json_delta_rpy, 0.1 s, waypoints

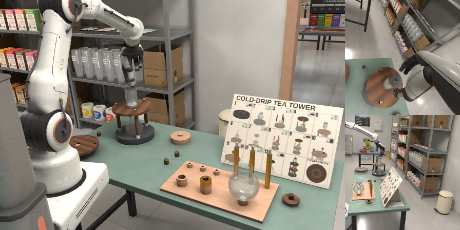R 718 -3 298, 1 -3 -100, 89 47 -1, 66, tips 21 22 177, 34 110 178, 9 110 178, -14 57 94, -31 55 85. Camera -640 -561 731, 89 24 -39, 23 -97 -5

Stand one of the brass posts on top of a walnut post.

{"arm": {"position": {"x": -8.9, "y": -13.8, "z": 9.2}, "rotation": {"roll": 0.6, "pitch": 0.1, "yaw": 0.1}, "grip": 0.38, "thumb": {"thumb_x": -0.1, "thumb_y": 9.1, "thumb_z": 0.0}, "index": {"index_x": 0.0, "index_y": -8.5, "index_z": 0.0}, "middle": {"middle_x": 0.0, "middle_y": -9.4, "middle_z": 0.0}, "little": {"little_x": 0.2, "little_y": -0.1, "little_z": 0.0}}}
